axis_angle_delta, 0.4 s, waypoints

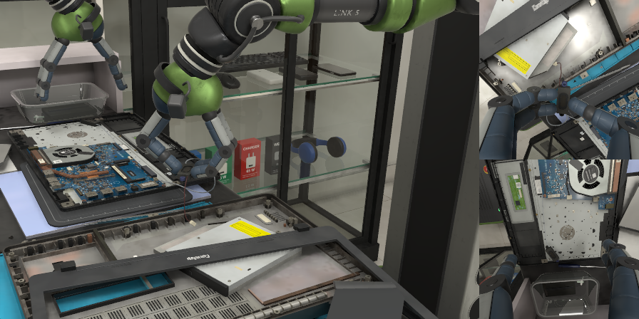R 629 -261 99, 0 0 -100, 100 0 0, 126, tips 0 -75 146, 12 74 147, -12 74 147. L 607 139 69, -2 5 -100, 75 -66 -4, 14, tips 0 21 129, 12 -10 130, -12 -10 130. Camera 932 789 378, -49 -79 -37, -86 51 3

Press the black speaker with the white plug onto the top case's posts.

right position: 0.0 0.0 0.0
left position: -2.6 -6.3 -0.8; rotation: -0.01 0.01 -1.00 29.9; gripper: 1.2; thumb: 0.0 -0.2 -0.1; index: 0.0 0.1 -0.1; middle: 0.0 0.1 -0.1
